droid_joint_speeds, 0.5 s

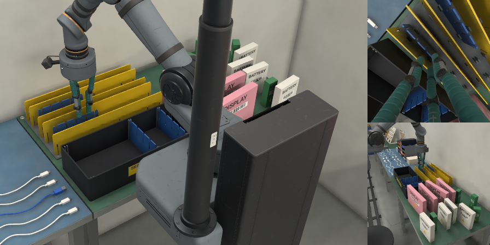R joints 6 -20 44 102 -11 40 93, 586 79 110, -1 0 -100, 100 3 -1, 23. Torso joints 827. Base. Camera -621 689 1187, 59 -49 -64, -60 -80 6

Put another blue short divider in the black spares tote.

[-0.01, 0.01, 0.04, -0.03, 0.02, -0.03, 0.04, 0.82, 0.000, 0.000, 0.000, 0.000]
